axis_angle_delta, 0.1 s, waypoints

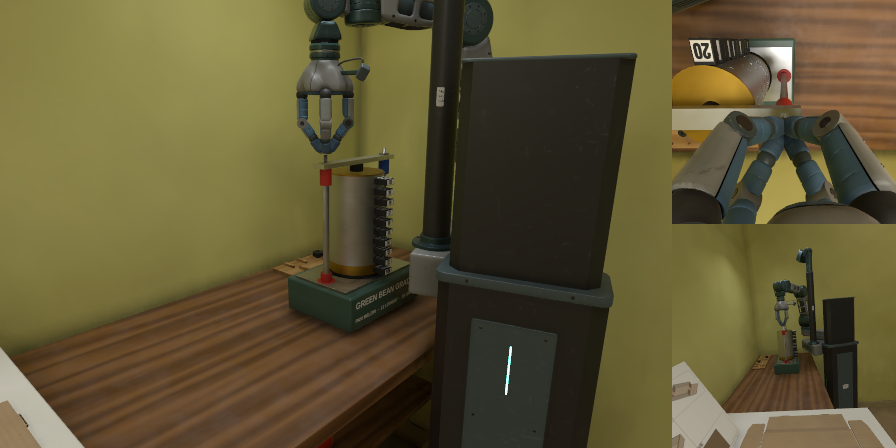R -65 396 386, 0 0 -100, -47 88 0, 2, tips 0 -10 158, 11 0 158, 0 11 158, -11 0 158. Base. Camera -922 -41 478, 87 42 -26, 43 -90 0

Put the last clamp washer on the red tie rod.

position: 0.0 0.0 -0.9; rotation: 0.87 -0.46 -0.18 0.2; gripper: 0.0; thumb: 0.0 0.9 -0.5; index: -1.2 0.0 -0.7; middle: 0.0 -1.3 -0.7; ring: 1.2 0.0 -0.7
base: 0.0 0.0 0.0
